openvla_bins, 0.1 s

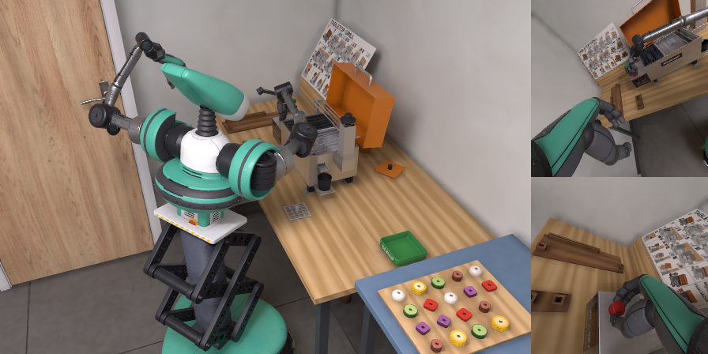R 75 -267 2279, -2 79 61, 18 -60 78, 18, tips 15 31 124, 23 65 125, 5 63 124, -10 43 56, -22 41 51. L -349 -373 2029, 4 82 58, -82 35 -44, 35, tips 15 -22 124, 24 -72 126, 6 -72 125, -10 -41 66, -22 -39 60. Base. Camera 1265, -4 -81 -58

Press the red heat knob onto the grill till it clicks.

127 126 127 127 128 128 9 126 114 134 129 136 131 128 135 132 128 128 128 128 128 128 128 128 128 128 128 128 94 128 128 128 128 128 128 128 128 128 128 128 128 128 128 128 128 128 128
